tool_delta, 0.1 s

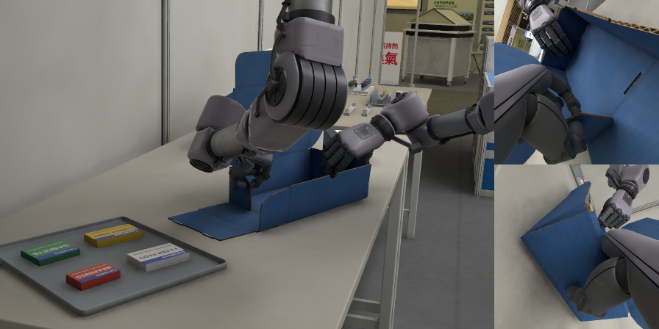R 216 387 1467, -48 85 23, -67 -18 -72, 4, tips 15 41 121, 22 59 124, 5 61 124, -12 62 121, -32 64 109. L 9 374 1311, -22 88 43, -76 13 -64, 0, tips 15 -37 108, 21 -49 110, 5 -45 63, -12 -43 55, -28 -40 51. Base. Camera 1242, 1 24 97, 100 -3 0

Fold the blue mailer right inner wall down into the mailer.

R503500503499500501496t503508497i500496499m500498500r500499499l500498500 L502500501500500500500t507480490i499523474m500501500r500501501l500500500 B500500500
